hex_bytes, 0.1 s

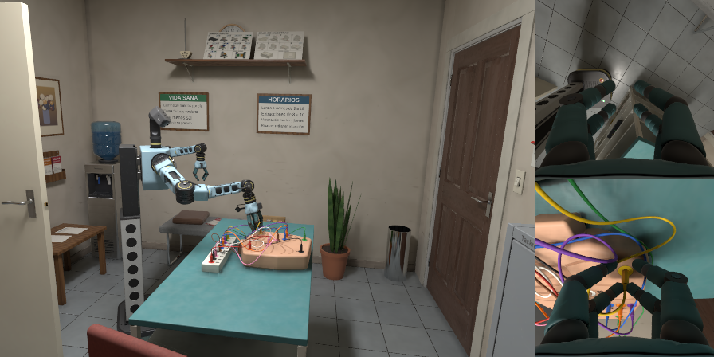R -39 587 1693, 27 96 -9, 25 2 97, 18, tips 18 -17 131, 19 17 131, -19 9 129, -19 -9 129. L -474 487 2444, -3 100 9, 93 0 36, 24, tips 19 20 131, 19 -20 131, -19 -20 131, -19 21 132. Base. Camera 693, 0 19 98, 100 -2 0

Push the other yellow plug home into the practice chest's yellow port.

7F67FB7FF80C7EF7FDC9D80080080080080080080082280C8007DF7FF7F48097FE800800800C9C800800800800800800800800800800800800800800800
